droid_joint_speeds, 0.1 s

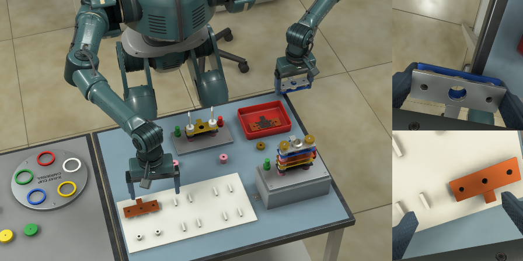R joints 99 20 -108 49 -75 83 -146, 629 -200 58, 4 0 -100, -13 -99 0, 108. L joints 120 77 -125 130 91 -81 51, 333 310 25, 0 0 -100, 1 -100 0, 93. Torso joints 270. Base. Camera 1688 -330 1454, -66 16 -74, 27 96 -3

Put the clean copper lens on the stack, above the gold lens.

[-0.07, 0.06, 0.05, -0.30, -0.02, 0.03, -0.76, 0.02, 0.00, 0.01, 0.00, 0.00, 0.00, 0.00, -0.01, 0.24, 0.000, 0.000, 0.000, 0.00]
